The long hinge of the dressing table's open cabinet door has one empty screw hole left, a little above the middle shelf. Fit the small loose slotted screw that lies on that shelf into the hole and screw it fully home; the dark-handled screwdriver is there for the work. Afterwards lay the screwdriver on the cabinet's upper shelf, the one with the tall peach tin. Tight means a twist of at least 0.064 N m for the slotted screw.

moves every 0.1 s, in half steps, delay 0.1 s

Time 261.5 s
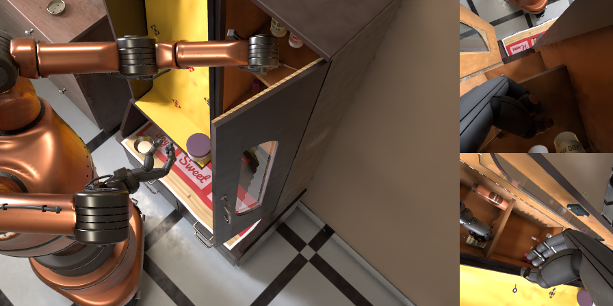C567 R464791373528493596586546478013t512527604i518552605m503552605r489553603e446717307 L525781440520542589515409540009t513478604i516460600m504452604r489458602e450752415

Li500497503r498497502
Li500497502r499496500
Lr501495499
Li500498501r502494499
Lr503498498
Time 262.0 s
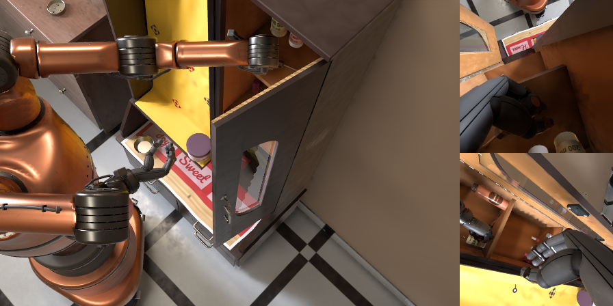C567 R464791373528493596586546478013t512527604i518552605m503552605r489553603e446717307 L525781440520542589515409540012t513478604i516455604m504452604r487453604e450752415

Lr503503498
Lr501506499
Lt500502500i501489501m499489501r499494500
Lt500513500i502475500m499482501r499473500
Lt500525500i501469501m499471501r499461498
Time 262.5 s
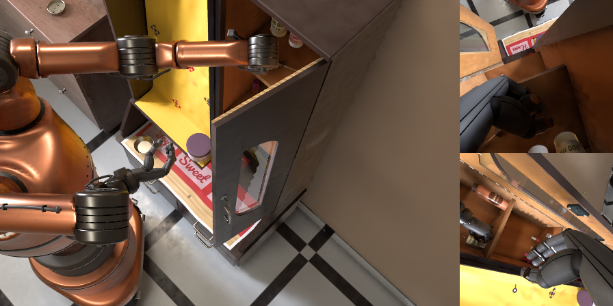C567 R464791373528493596586546478013t512527604i518552605m503552605r489553603e446717307 L525781440520542589515409540015t513478604i516452605m504451605r490453603e450752415

L500500500497502501500t500530499i501469500m500463500r500459496
Lm500465498r501465494
L500516496498502504500i500485498m500466496r502469492
L499522493i501483495m501467493r502472490
L499522493496504507500i500482494m500467491r502472490
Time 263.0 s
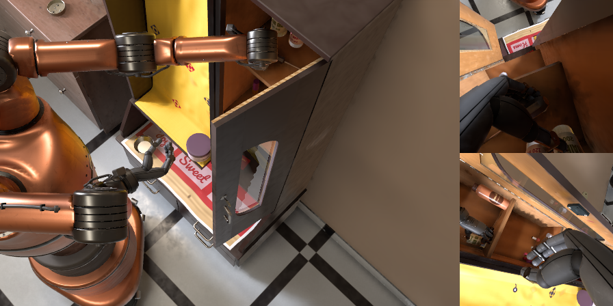C567 R464790374528493596586546478013t512527604i518552605m503552605r489553603e446717308 L526777442521542588513409540074t513510603i517422607m503424607r490420603e450751416

Li500482493m500468489r501473489
L499526490i500483493m500470489r501474489
L499528490498504508500i501484493m500471489r500474488e500508504
L499528490i501485493m500472489r500475489
L500528491i501485493m500472489r499475488
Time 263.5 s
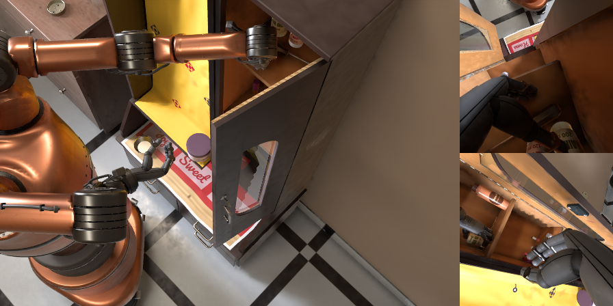C567 R464791374528493596586546478013t512527604i518552605m503552605r489553603e446718307 L526776442523542588513409540081t513511603i517413605m504413605r491411601e450750417

L500528491498504508500
L500528491r498477488
L501528489496504507500r498478489
L501526489
Lm499476491r497479489
